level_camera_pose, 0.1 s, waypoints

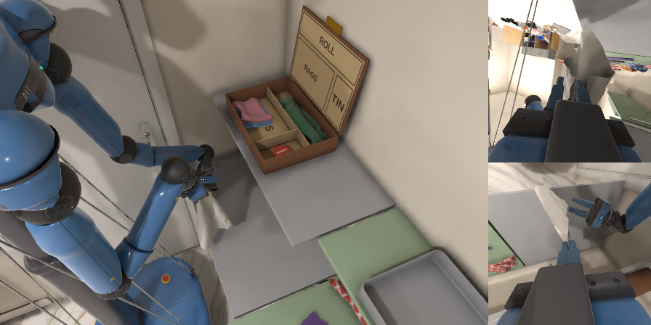R -177 852 617, 13 93 35, -49 -24 84, 2. L -206 1049 687, 1 34 -94, 100 0 1, 25. Base. Camera 1196, -4 75 65, 100 5 0
R456713404513593535451476584002 L448762422501534406600500501025 B500500500

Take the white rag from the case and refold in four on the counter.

R456713404514593535452475584000 L448763420
